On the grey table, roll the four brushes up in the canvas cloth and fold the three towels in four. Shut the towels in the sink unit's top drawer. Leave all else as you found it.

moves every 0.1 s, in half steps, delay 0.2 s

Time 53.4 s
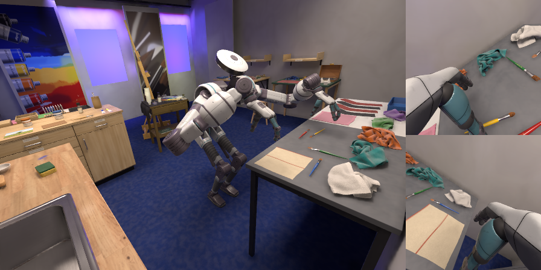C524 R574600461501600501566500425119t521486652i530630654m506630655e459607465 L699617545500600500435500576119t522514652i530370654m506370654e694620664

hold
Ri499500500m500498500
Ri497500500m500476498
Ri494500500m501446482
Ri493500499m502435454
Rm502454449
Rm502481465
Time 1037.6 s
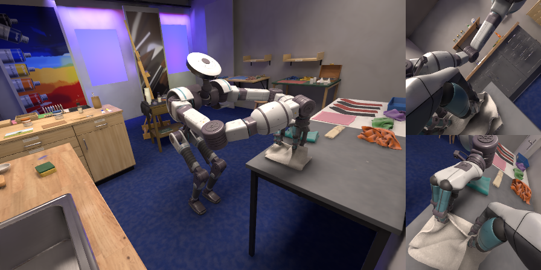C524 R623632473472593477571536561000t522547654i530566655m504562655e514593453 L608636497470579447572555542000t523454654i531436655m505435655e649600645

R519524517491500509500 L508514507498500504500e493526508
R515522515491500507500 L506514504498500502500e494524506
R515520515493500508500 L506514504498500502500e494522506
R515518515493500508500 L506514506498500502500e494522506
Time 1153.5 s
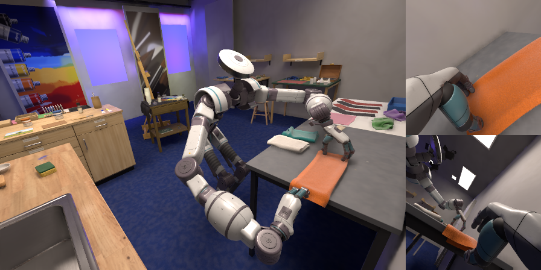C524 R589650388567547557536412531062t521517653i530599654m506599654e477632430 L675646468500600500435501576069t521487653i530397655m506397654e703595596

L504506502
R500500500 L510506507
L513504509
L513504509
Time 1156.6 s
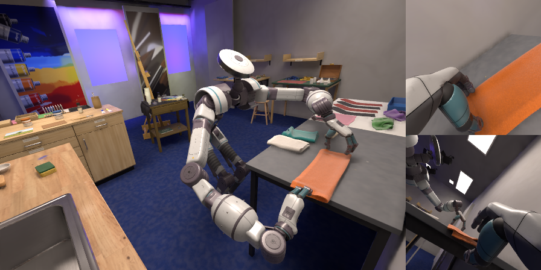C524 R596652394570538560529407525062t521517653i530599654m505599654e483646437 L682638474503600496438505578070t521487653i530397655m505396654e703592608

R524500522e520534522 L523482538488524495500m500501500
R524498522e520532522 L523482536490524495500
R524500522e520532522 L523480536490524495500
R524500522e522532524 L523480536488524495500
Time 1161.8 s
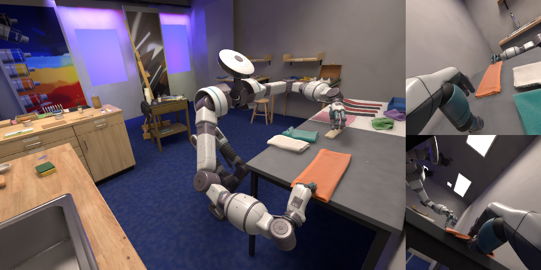C524 R607648404571535561526406523002t521542655i530565656m506564655e495662448 L702625515487590459527543586069t521487653i530397655m505397654e686584666

R506478504493502510500t503533487m501488494
R506474504491500511500
R506476506491500509500
R508476507491500509500i500479491
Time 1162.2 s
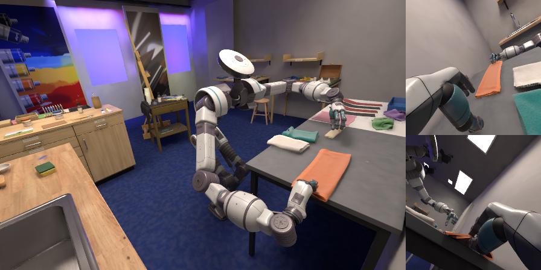C524 R608645405570540560530408525000t522546654i529566655m505562655e494661447 L702625515487590459527543586069t521487653i530397655m505397654e686584666

R506480504493500508500
R502488502
Rm502490495
R500500500
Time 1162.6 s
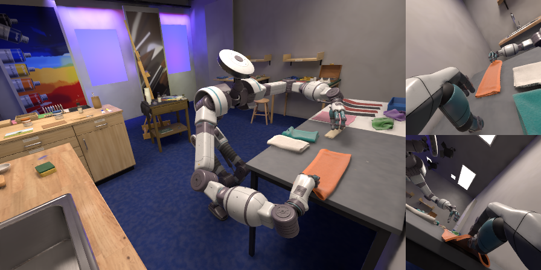C524 R609641406567547557536412530000t522546654i530566655m505562654e492658444 L702625515487590459527543586069t521487653i530397655m505397654e686584666

hold
R504494502498500502500
R511472511489500511500
R521448520482500521500e484456467
R524434524478500524500e485442459
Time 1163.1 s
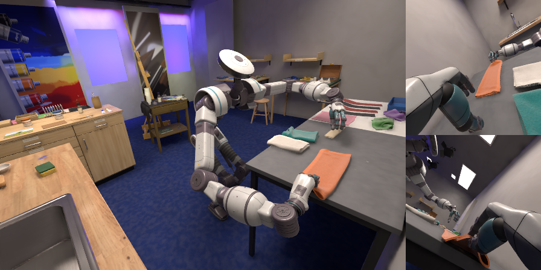C524 R609641406567547557536412531000t522546654i530566655m505562655e492657444 L702625515487591459527543586069t521487653i530397655m505397654e686584666

R524436526478500524500
R530440528478500524500
R536444533478500524500
R536444533478500524500
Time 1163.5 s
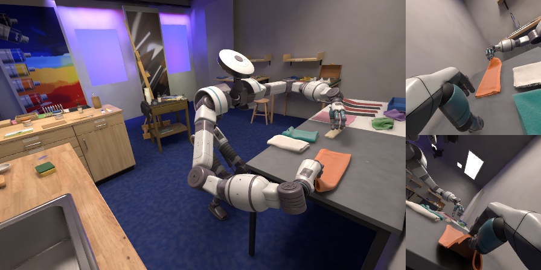C524 R613630410557565550549424542000t522546654i530566655m505562655e490647437 L702625515487590459527543586069t521487653i530397655m505397654e686584666

R536446535480502525500
R536446535480502523500
R537448537478500522500
R543454541478500522500e544436469
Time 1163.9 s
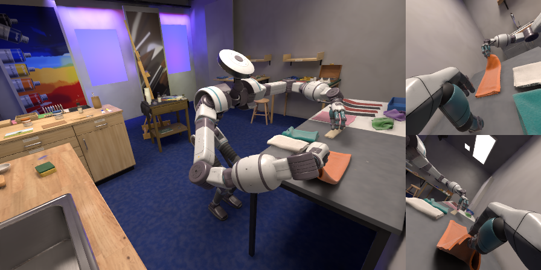C524 R620619416544581538562442553000t522546654i530566655m505561654e494636429 L702625515487591460527543586069t521487653i530397655m505397654e686584666

R549462546480500523500e552438474
R551468548480500525500
R551468550478500524500
R551470550478500522500
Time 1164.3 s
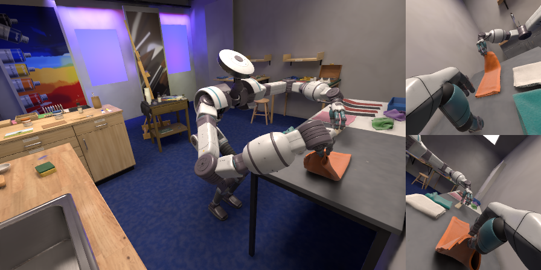C524 R629610425527593523571464561000t522545654i530565655m505561654e507620422 L702625515487591460527542587069t521487653i530397655m505397654e686584666

R551472550480500523500
R551484548482500521500
R551494548483500519500
R549502548483500519500e568458505
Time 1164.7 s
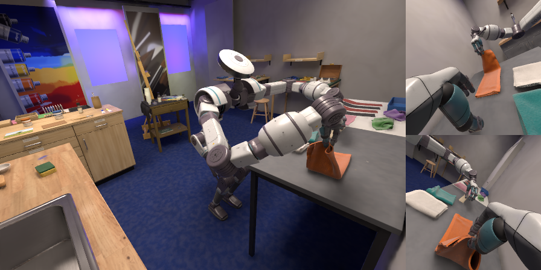C524 R639604435510599509575487564000t522545654i530565655m505561654e522609420 L702625515487591460527542587069t521487653i530397655m505397654e686584666

R549502550483500519500e570454507
R551502550483500519500 L500500500
R551504550485500519500
R549514546485500517500
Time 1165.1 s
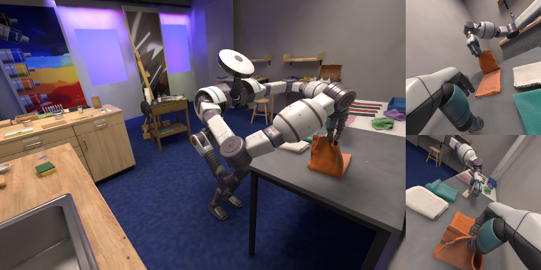C524 R648604443497600498576503565000t522545654i530565655m505561654e533602421 L702625515487591460527542587069t521487653i530397655m505397654e686584666

R547524546487498515500
R545528545487498513500
R547528546487498513500
R547528544487498513500
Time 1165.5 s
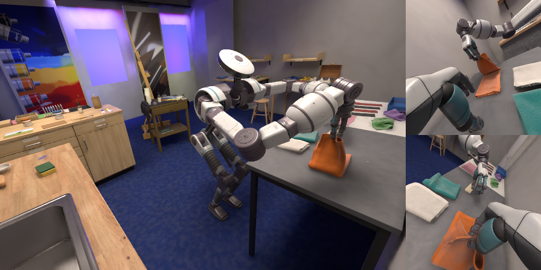C524 R657607452484598487574520564000t522545654i530565655m505561654e548596425 L702625515487591460527542587069t521487653i530397655m505397654e687584666

R545530543487498513500e562482531
R541538539489498511500e552488528
R535544537491498509500
R534546533491498507500
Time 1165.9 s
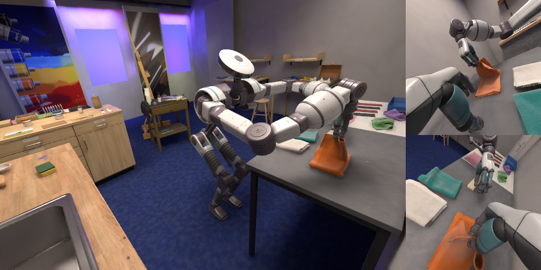C524 R667614462474594477570535562000t522545654i530565655m505561654e565593433 L702625515487591460527542587069t521487653i530397655m505397654e687584666

R534546533491498507500
R536546535491498509500
R534546533491498509500
R526540528492498505500
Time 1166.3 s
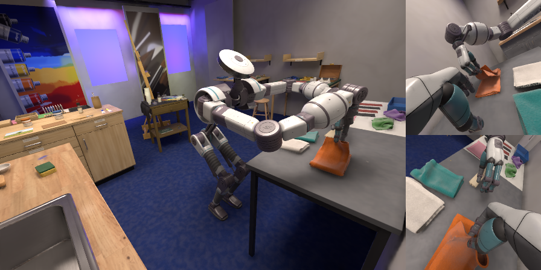C524 R674623468468590471567543561000t522545654i530565655m505561654e574594439 L702625515487591460527542587069t521487653i530397655m505397654e687584666

R517532519494498504500
R513528515496496504500
R513528513496496504500
R515530515496496504500
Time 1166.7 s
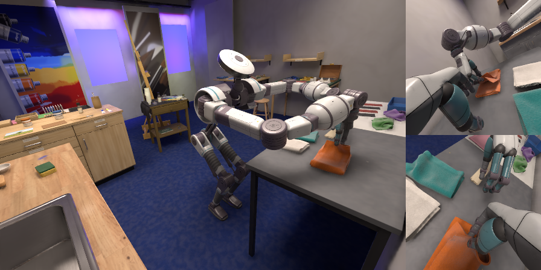C524 R679631473464587466563549559000t522545654i530565655m505561654e580595444 L702625515487591460527542587069t521487653i530397655m505397654e687584666

R513528515496496504500
R507518509
hold
hold
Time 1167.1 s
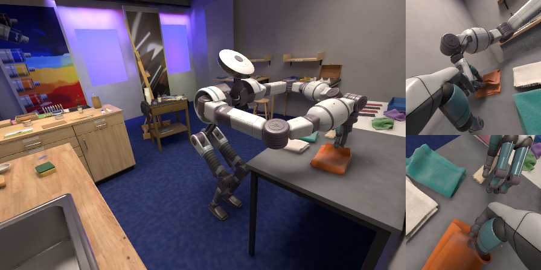C524 R682637476462585463560553560000t522545654i530565655m506561654e584597448 L703625515487591460527542587069t521487653i530397655m505397654e686584666

hold
hold
hold
R504504502e502494502 L510494523500498500500
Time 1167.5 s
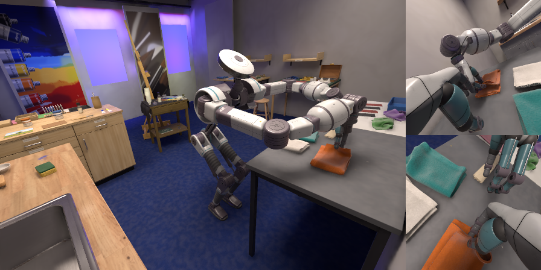C524 R682637476462585463560553560000t522545654i530565655m506561654e583597447 L702625515487591459527543586069t521487653i530397655m505397654e686584666

R506508504 L521486544500494500500
R506510506 L528482556500490500500
R506512506 L526484556500490500500
R508514505 L526484554500490500500
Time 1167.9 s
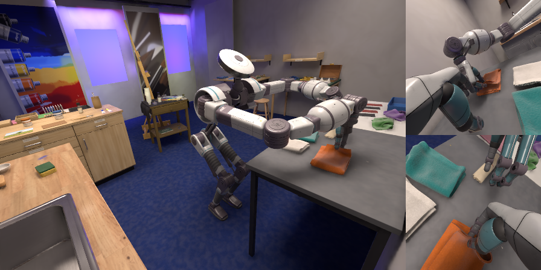C524 R683638477462585463560553560000t522545654i530565655m506561654e584597448 L706623522489591459523543587069t521487653i530397655m505397654e683581671

R508512503 L524486550500492500500
R504508502 L514492533500494500500
L505498512
R500500500
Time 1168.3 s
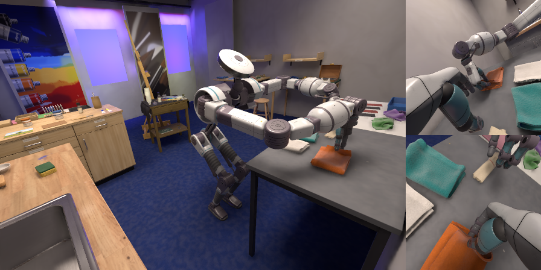C524 R684641477462585463560553560000t522546654i530565655m506561654e585598449 L711620531491590458518543588069t521487653i530397655m505397654e678578678

L500500498
L500500500
hold
Rt502530488i498481492m501492496
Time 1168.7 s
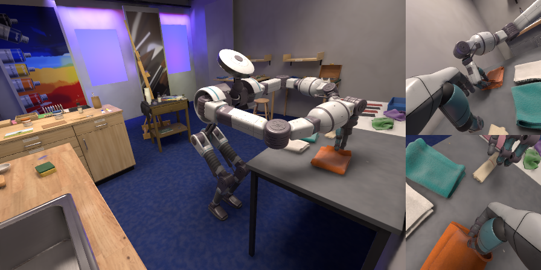C524 R684641477462585463560553560000t522546654i530565655m506561654e585598449 L711620532492590458518543589069t521487653i530397655m505397654e677578679

Rt501518493i499492496m501501498
Rt500500498i501508500m500513500
Rt500491500i502516501m500514500
Rt499489500i500513500m500516501
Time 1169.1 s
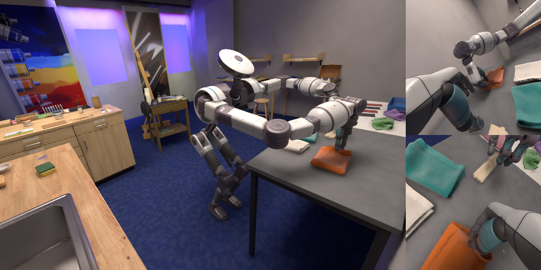C524 R684641478463585463560553560000t522546653i529567655m506563654e585598449 L711620532492590458518543589069t521487653i530397655m505397654e677578679

Rm500510501
Rt500497500i500501499m500504500
Ri500499500
Rm500499500
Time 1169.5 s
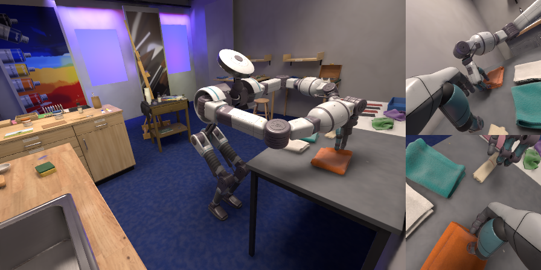C524 R684641478462585463560553560024t521536653i530580655m506580654e585598449 L711620532492590458518543589069t521487653i530397655m505397654e677578679

Ri500499500
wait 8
R508498507
R513498513
R517498515
R517498515
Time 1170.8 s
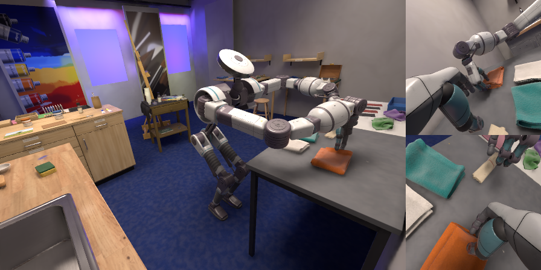C524 R685640479462585463560553560023t521536653i530579655m506580654e586597450 L711620532492590458518543589069t521487653i530397655m505397654e677578679

R517498515e517486513
R515496515e515476509
R509484509504504496500e500470494
R504472504509508491500e483480481
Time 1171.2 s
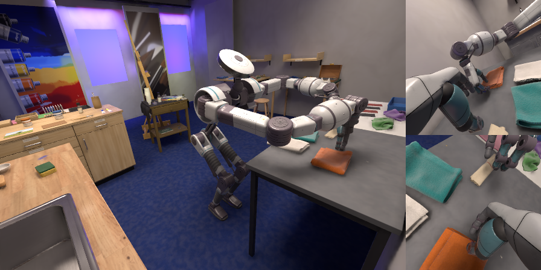C524 R689640482462585463560553560023t521536653i530579655m506580654e590595453 L711620532492590458518543589069t521487653i530397655m505397654e677578679

R500464498511510487500e478492476
R500466498513510487500e478500478
R500466498513510489500
R500468500511510489500
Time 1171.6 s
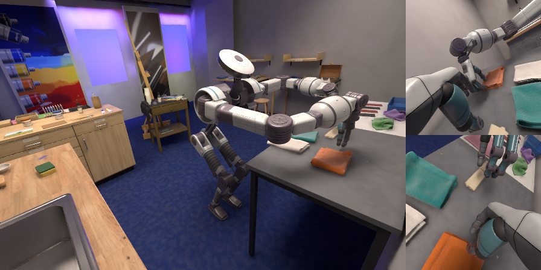C524 R689635482466589469567546559023t521536653i530579655m506580654e587592450 L711620532492590458518543589069t521487653i530397655m505397654e677578679

R500480500507506492500
hold
R500500500
hold
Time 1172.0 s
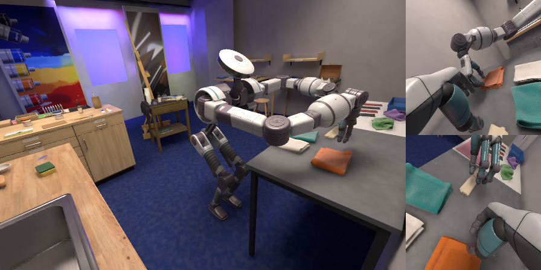C524 R690630483471593477573537558023t521536653i530579655m506580654e583592447 L711620532492590458518543589069t521487653i530397655m505397654e677578679

hold
hold
hold
R500502500
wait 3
R483496481504498494500t500498500i500502500m500502500
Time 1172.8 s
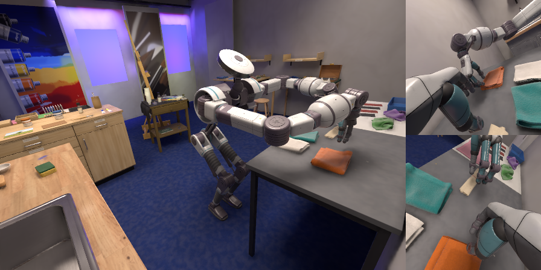C524 R690630483471593477572537558023t521536653i530579655m506580654e583592447 L711620532492590458518543589069t521487653i530397655m505397654e677578679

R469492464509498489500t500495500i500506500m500505500
R457490451513498485500t500492500i500509500m500508500
R457488453513498485500t500490500i500510500m500510500
R461492455513498485500t500489500i500510500m500511500
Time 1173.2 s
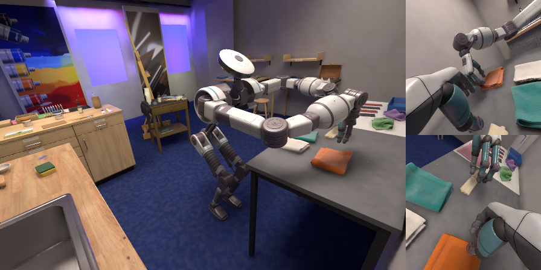C524 R686629478476595480574531560030t521533653i530584655m506583654e575596440 L711620532491590458518543589069t521487653i530397655m505397654e677578679

R463492457513496487500t500489500i500510500m500511500e436522463
R465500459511498489500t500489500i500511500m500511500
R467506463509500491500t500489500i500511500m500511500
R470514466509500491500t500489500i500511500m500511500
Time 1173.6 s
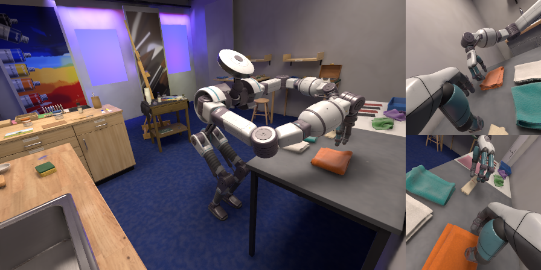C524 R678627470487598489575518564057t521519653i530597655m506597655e561601432 L711620532491590458518543589069t521487653i530397655m505397654e677578679

R470512466507500492500t500489500i500511500m500510500
R470512466507500492500t500489500i500511500m500510500
R470512468509500491500t500491500i500508500m500508500
R470514466509500491500
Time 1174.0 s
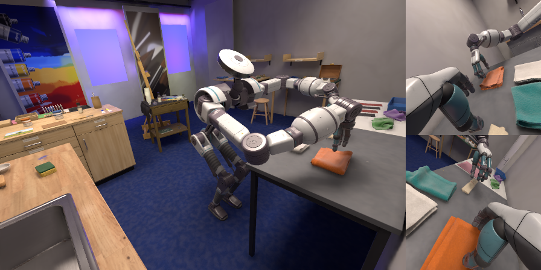C524 R672630463493600494576509565085t521506653i530612655m505611655e551608429 L711620532491590458518543589069t521487653i530397655m505397654e677578679

R472512468507500492500
R481512481504500496500
R493514491
R500514500e496502498
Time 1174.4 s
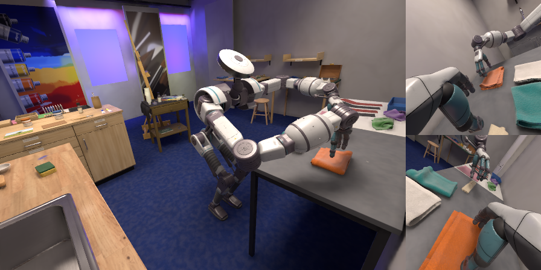C524 R667632457499600499576501565099t521498653i530617655m505617655e544612427 L711620532492590458518543589069t521487653i530397655m505397654e677578679

R502514500e496500498
R500514500
R500514498
R498514498
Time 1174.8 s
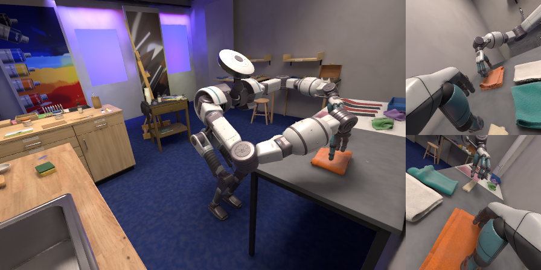C524 R666635456500600500576500565099t521498653i530618655m505618655e542613426 L711620532491590458518543589069t521487653i530397655m505397654e677578679

R500512498
R500508500
R500504500
hold
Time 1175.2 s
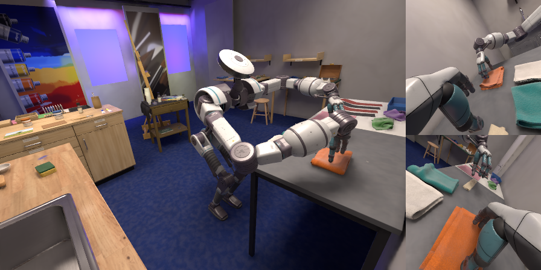C524 R666637456500600500576500565099t521498653i530618655m505618655e541615427 L711620532492590458518543589069t521487653i530397655m505397654e677578679

hold
R500510502
R500518502
R500524502
R500522502
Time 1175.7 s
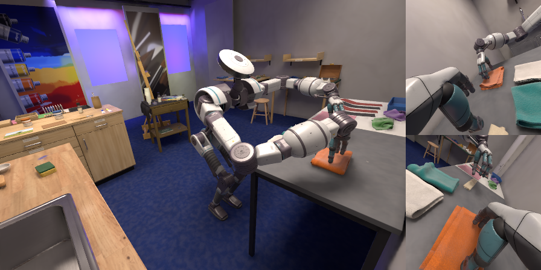C524 R666639456500600500576500565099t521498653i530618655m505618655e541615427 L711620532492590458518543589069t521487653i530397655m505397654e677578679

R500518502
R500512500t501500500
R500510500
R500510500
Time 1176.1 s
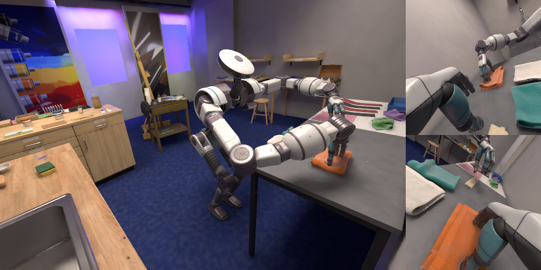C524 R666643456500600500576500565099t521498653i530618655m505618655e540618427 L711620532492590458518543589069t521487653i530397655m505397654e677578679

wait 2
Rt500501500
hold
R498504500m501501500 L500500498
R494504496 L493496489496494500500
R489502489i500500499 L485492479492486497500
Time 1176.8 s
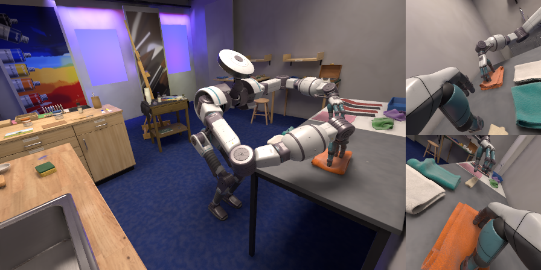C524 R666644456500600500576500565099t521498653i530618655m505618655e540619428 L711620532492590458518543589069t521487653i530397655m505397654e677578679

R475502480 L480488474490484497500
R464502471500502500500m500499500 L478488472490484497500
R458504465m500498500e455498487 L480488472490482499500
R458502465500502500500t500498500e455494487 L482490473490482499500
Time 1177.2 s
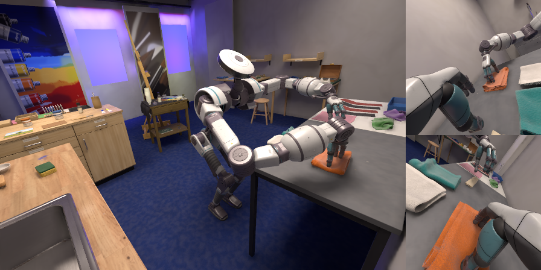C524 R664644455500600500576500565099t521500653i530618654m506620654e538619427 L709618529496589454512546588069t521487653i530397655m505397654e676577680

R458502465500504502500t500497500i500499501 L482490475490484497500e500504506
R458504467m500497500 L480490472490484497500
R462504467 L480488472490484497500
R462502467500502500500t500497499m499497500 L482492477490484497500
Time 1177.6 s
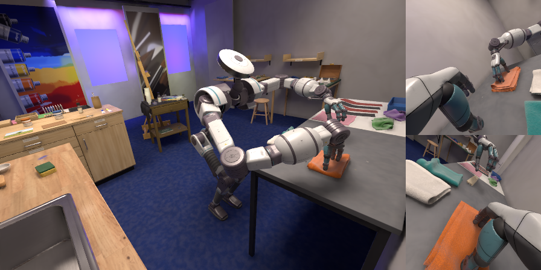C524 R655644448500600500577500563099t521500654i530618654m506619654e529618424 L705616523503585448502552585069t521487653i530397655m505397654e675577681

R466502471 L485492479490486497500
R470502476t500496499 L485492481492488499500
R474502478500502502500 L485492481494490500500
R474502476t500497500 L487494481494490500500
